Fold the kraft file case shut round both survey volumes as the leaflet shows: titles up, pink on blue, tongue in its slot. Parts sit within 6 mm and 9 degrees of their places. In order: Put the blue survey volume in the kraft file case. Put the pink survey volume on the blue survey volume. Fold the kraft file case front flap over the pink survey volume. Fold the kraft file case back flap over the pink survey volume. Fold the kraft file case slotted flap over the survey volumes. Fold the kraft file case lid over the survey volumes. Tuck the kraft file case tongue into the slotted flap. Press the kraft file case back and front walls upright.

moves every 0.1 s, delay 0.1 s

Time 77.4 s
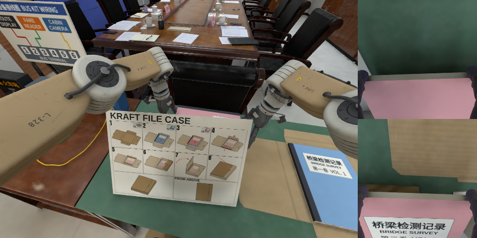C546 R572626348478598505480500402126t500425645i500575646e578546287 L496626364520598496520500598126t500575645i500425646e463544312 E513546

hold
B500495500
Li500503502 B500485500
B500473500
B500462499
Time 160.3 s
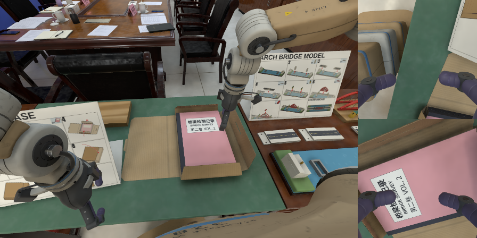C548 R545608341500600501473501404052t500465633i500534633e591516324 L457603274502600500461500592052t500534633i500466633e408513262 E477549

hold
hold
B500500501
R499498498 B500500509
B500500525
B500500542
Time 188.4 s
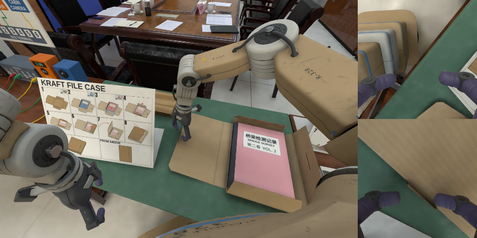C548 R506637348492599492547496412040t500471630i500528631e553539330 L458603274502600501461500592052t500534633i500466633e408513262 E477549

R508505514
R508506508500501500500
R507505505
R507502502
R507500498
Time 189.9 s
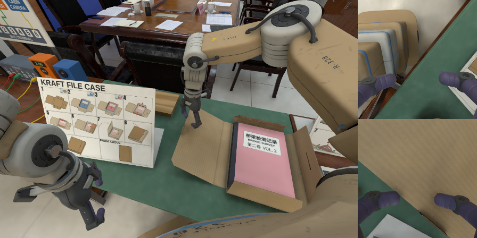C548 R517622353498600496547497412040t500471631i500528631e560529330 L458602274502600500461500592052t500534633i500466633e408512262 E477549

R543455485496500494500t500501499e528470493
R550464484496497496500e538480493
R556479484501478501500
R557492486505458505500t500501500
R554500488504447504500
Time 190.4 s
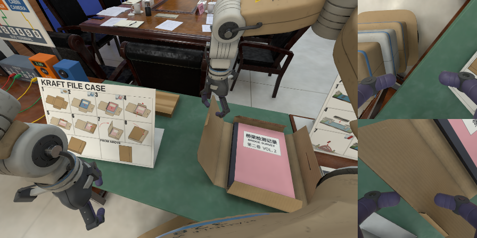C548 R539603347503600495557494418040t500471629i500528631e581515326 L458602274502600500461501592052t500534633i500466633e408513262 E477549

R545502491502449502500
R526502494500467500500
R508500497499487499500t500501501
hold
R499498499
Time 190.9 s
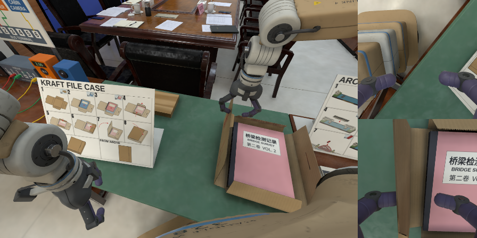C548 R556604344500600500596500471039t500472630i500528631e600516320 L457602274502600500461500592052t500534633i500466633e407513262 E477549

hold
Ri500495500 L501499498500499499500t500502503i500495508
R498499499 L500500500500492496500t500512512i500487513
R496499500i500495500 L499502502499484492500t500523513i500474512
R494499500i500495500 L499504504498477488500t500532509i500470507
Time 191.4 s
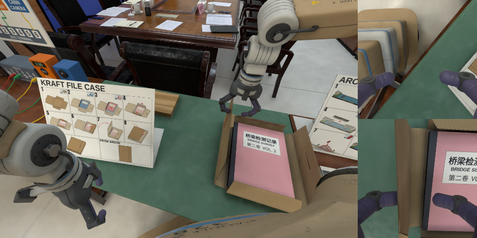C548 R556604344500600500596500470036t500472631i500525631e600516320 L457603274504600500457501590062t500538638i500460640e406514262 E477549

R494498500t500500499i500495500 L499505505498473486500t500523503
R494498500i500495500 L500505505498471485500t500517499i500485499
R495498500i500495500 L500505504498470485500t500508499
R495499500i500495500 L500506504498470485500
R495499500i500495500 L500506504498470484500i500499500
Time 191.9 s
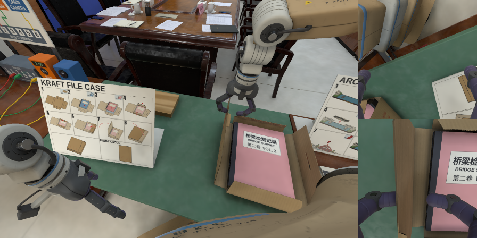C548 R554604345500600500595499470029t500472630i500518631e598516321 L458605277527596504423519561126t500573646i500427647e391524255 E477549

R494499500i500495500 L500506504498470484500e473523475
R494498500i500495500 L500505504499470484500
Ri500495500 L501505504498470485500
Ri500495500 L501505504498470485500
Ri500495500 L501506504498470484500
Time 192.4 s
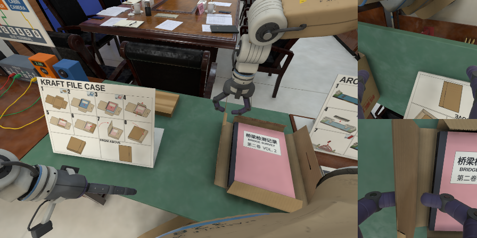C548 R551603346500600500596500470022t500472630i500511631e596516322 L459608281546586521411544514126t500574646i500426647e379536243 E477549

Ri500495500 L501506504499471485500
Rt500506500i500498499 L501505503499475487500
Rt500509498i500496496 L501502502499482491500
Rt500511497i500493494 L501501501500490495500
Rt500508497i500492494 L501499499500496498500
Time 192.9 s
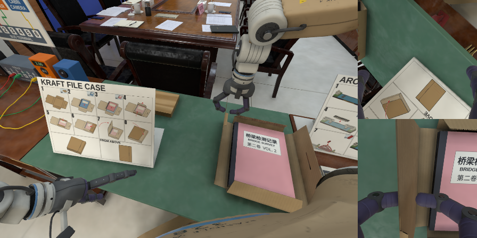C548 R551603346500600500596500470012t500477629i500505629e596516322 L460611284551576541427563474126t500574646i500426647e374547234 E477549

Rt500507498i500492496
Rt500506499i500494498
Rt500506499i500494499 L500499499
Rt500507498i500493498
Rt500507497i500491496 L500500500
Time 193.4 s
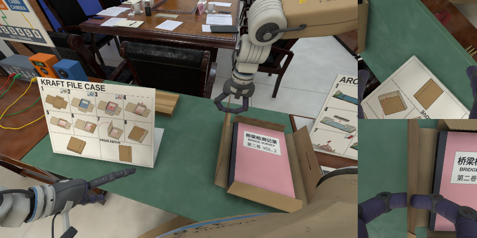C548 R551603346500600500596500470000t500484628i500499626e596516322 L460611284550575542429564471126t500574646i500426647e374548233 E477549

Rt500508497 L501500501
Ri500490495
Rt500508496
hold
hold
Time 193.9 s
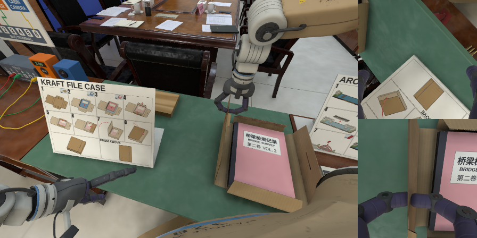C548 R551603346500600500596499470000t500485630i500499628e595516322 L460612284550575542429564471126t500574646i500426647e374548234 E477549

R506497497502500501500
R513494495504500503500e521498490
R519493493507500506500
R522493492510500508500
R528495491512501511500
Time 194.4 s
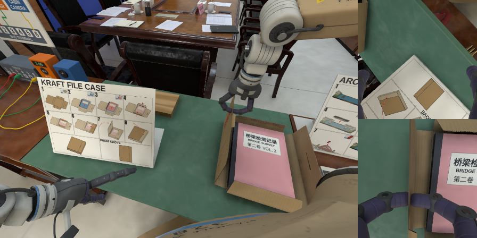C548 R555602345496600505595505471000t500485630i500498629e604516318 L460612284551575542429564471126t500574646i500426647e374549233 E477549

R531497489512502513500
R532501488513502515500
R531505489513502516500i500490492
R531509489512502516500e537570432
R527511490509502514500e522557435
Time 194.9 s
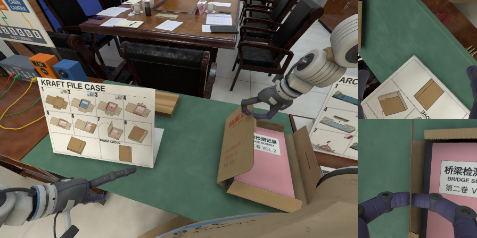C548 R570602341473593527590534473000t500485630i500498629e633538294 L460612284551575542429564471126t500574646i500426647e374549234 E477549

R518508493505502509500e510532457 L499499499
R507502497502501503500
hold
hold
hold
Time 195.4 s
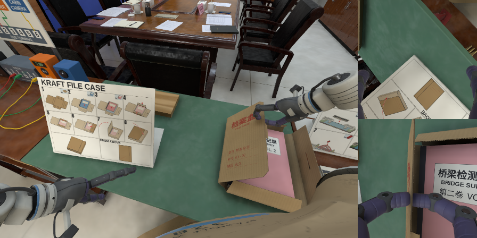C548 R577605339462585535584548474000t500485630i500498629e638554276 L460612285550575542429564471126t500574646i500426647e374549234 E477549

R499498499 B500500499
R497498500 B499499498
R495499501500499500500 B499499497
R494499502 B499499495
R492499503500498500500 B499499494
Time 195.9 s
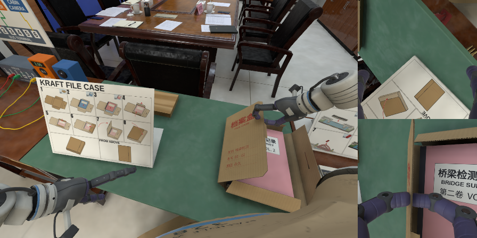C548 R576605339462585535584548474000t500485630i500498629e638553277 L460612285550575542429564471126t500574646i500426647e374548234 E477549

R491498504 B498498492
R489498505501498500500 B497498491
R488498506501498500500 B497497489
R486498506500497500500 B497497488
R484498507500497500500 B497497486
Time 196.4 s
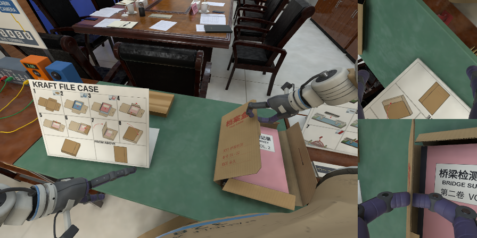C548 R571605342460585534585548477000t500485630i500498629e637549282 L460612285550575542429564471126t500574646i500426647e374548234 E477549

R483498508500497500500 B496496485
R482498508501497500500 B496496484
R481498509501497500500t500507496i500489491 B496496484
R479498509501496500500 B495496482
R477499510500496500500 B495495481
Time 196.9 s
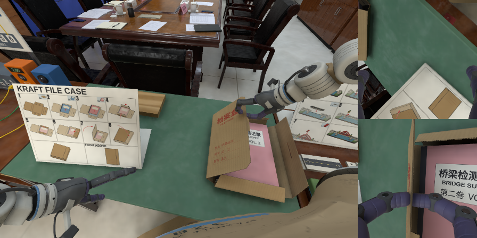C548 R562605346459585532586548482000t500485630i500498629e634541292 L460612285550575542429564471126t500574646i500426647e374548234 E477549

R476498510500496500500 B495495480
R474498510500496500500e481480526 B494495479
R473498510501495500500e479480525 B494495477
R472498509501495501500 B494494477
R472498509500495501500 B494494477
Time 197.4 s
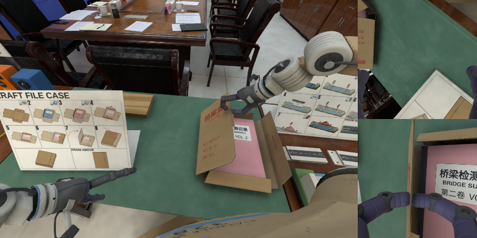C548 R549606352457586528587547489000t500485630i500498629e625532305 L460612285550575543429564471126t500574646i500426647e374549234 E477549

R470498509500495500500 B494494476
R469498509500495500500 B494494475
R468498509501495500500 B493494475
R468498508501495501500 B493494475
R467498508501495501500e470492518 B493494474
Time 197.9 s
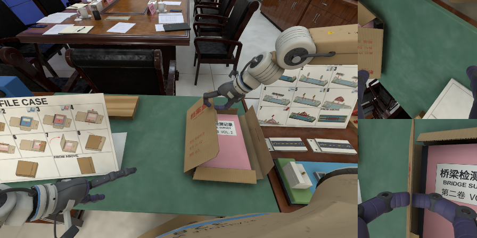C548 R534606356455586524588547496000t500485630i500498628e612526316 L460612284550575542429564471126t500574646i500426647e374549234 E477549

R467499507500494500500 B493494473
R466498507500494500500 B493494473
R466498506500495500500 B493494473
R467498505501495500500 B493494474
R466498504501495500500 B493493474
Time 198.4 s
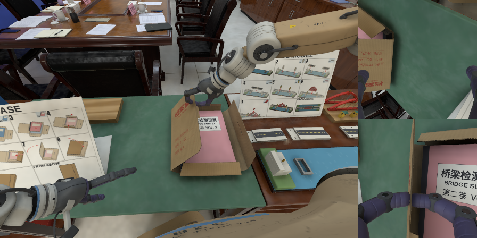C548 R516605360452586519588548505000t500485630i500498628e596523324 L460612284550575542429564471126t500574646i500426647e374548234 E477549

R467498503500495501500 B494493475
R468499503500495501500 B494494475
R468499503501495500500 B493494475
R468498502501495500500 B493494475
R469498501500495500500 B494494475
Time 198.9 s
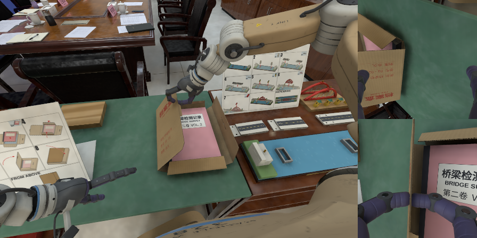C548 R499605362451586515587548513000t500485630i500498628e581523329 L460612284550575542429564471126t500574646i500426647e374548234 E477549

R470499501500495501500 B494495476
R472499500501495501500 B494495477
R472498499501495500500 B494495478
R472498499500496500500 B495494478
R474498498500496500500t500507497i500488490 B495495480
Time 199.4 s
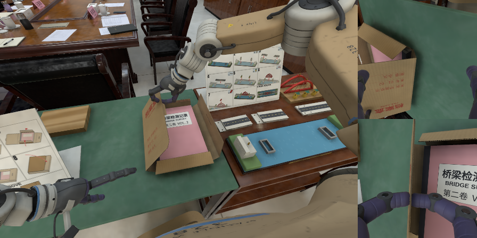C548 R484605362449586511585548521000t500485630i500498628e566525330 L460612284550575542429564471126t500574646i500426647e375548234 E477549

R476499499500496501500 B495495481
R477499498501496501500 B495496481
R479498498501497500500 B495496482
R481498498500497500500 B496496484
R482498497500497500500 B496496485
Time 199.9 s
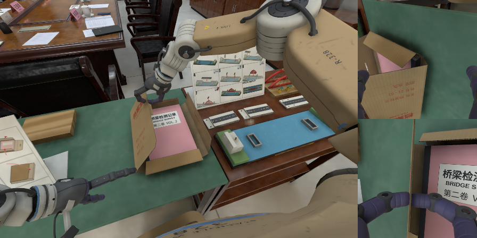C548 R471605361449586507584548527000t500485630i500498628e553527328 L460612284550575542429564471126t500574646i500426647e375548234 E477549

R484499498500497501500 B496497487
R485499497501498501500 B497497488
R486499497501498500500 B498497489
R489499498500498500500 B498498490
R491498498500498500500 B497498492
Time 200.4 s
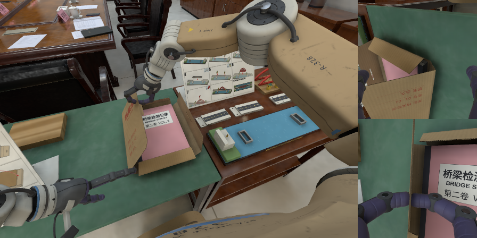C548 R462605360449586505582548530000t500485630i500498628e544528326 L460612284550575543429564471126t500574646i500426647e375548234 E477549

R493498498 B498498493
R495499498 B499499495
R497500499 B499499496
R499499499
R501498499501499501500
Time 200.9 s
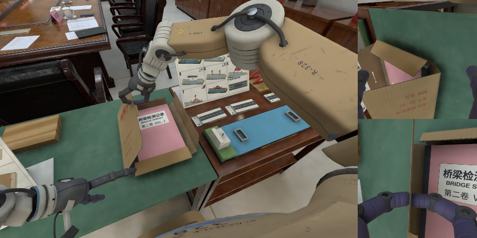C548 R458605360449586504582548532000t500485630i500498628e540529324 L460612284551575542429564471126t500574646i500426647e375548233 E477549

hold
R501499499500500500500
hold
hold
R503499499500500501500 L501503512504498497500
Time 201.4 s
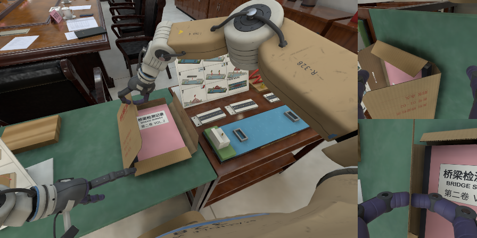C548 R458605360448586504582548532000t500485630i500498628e540530324 L460612284551575543429564471126t500574646i500426647e375549234 E477549

R505500500 L501508525508496493500
R506501500499501501500 L499513537511495491500
R505500500499501502500 L496513543512494490500
R505500500 L492512547510494492500
R506500501500500502500 L490508546508494494500
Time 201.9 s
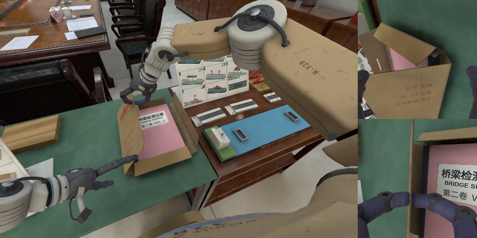C548 R459606360447585503581550531000t500485630i500498628e542530325 L460616298555563554438575476126t500574646i500426647e375560229 E477549

R506501501 L489505545507495496500e509510512
R506501500500500502500 L489504543506496496500e510506516
R505501500499501502500 L492503540504497497500e511506517
R505501500 L496503534503497498500e512507517
R504500500 L501502526502498499500
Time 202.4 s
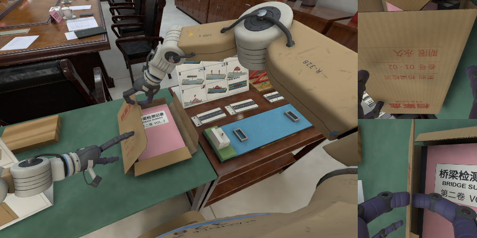C548 R461607361444583503580552530000t500485630i500498628e546531327 L454620321556553564446582480126t500574646i500426647e380565235 E477549

R504499500 L504501521502499499500
R503499500500500501500 L504500517
L504500512
L503499506
hold
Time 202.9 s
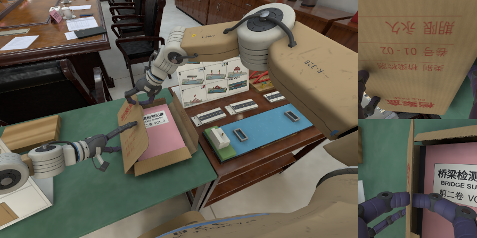C548 R462607361443582503579553529000t500485630i500498628e547532327 L455621331556550566448583481126t500575646i500426647e385567241 E477549

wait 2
R501499499t500503499i500493495 Lt500498501
Rt500500501i500499500
Rt500498500i500502500 L501499499
Rt500496500i500504500 Lt500497501
Rt500490499i500517500
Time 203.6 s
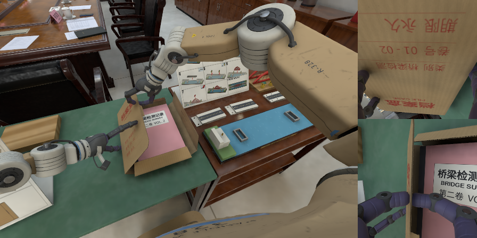C548 R462607361443582503579553530000t500483630i500500629e547532327 L455621332556550566448583481126t500576646i500426647e385567242 E477549

Rt500483499i500527501
Rt500491500i500521502 Lt500498501
Rt500501500
R501498498
R500498498
